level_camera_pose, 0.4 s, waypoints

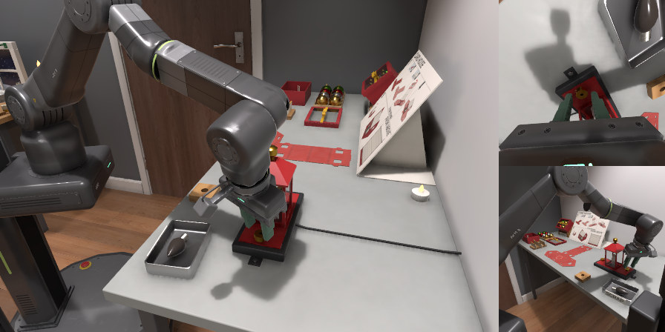R 3 391 488, 10 95 29, -72 -13 68, 36. Base. Camera 451, -2 47 88, 100 4 0
R501598372510595529428487568036 B500500500

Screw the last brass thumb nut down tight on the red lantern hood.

R489584368524595520409515538076
